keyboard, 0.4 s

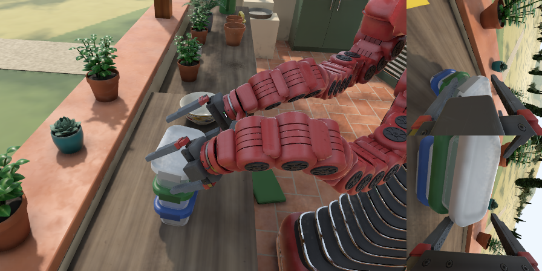R -41 444 604, -83 55 5, -55 -84 1, 80. L -69 445 451, -70 63 33, -57 -78 28, 80. Camera 632, 2 60 80, 100 -3 0

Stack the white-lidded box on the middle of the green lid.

-
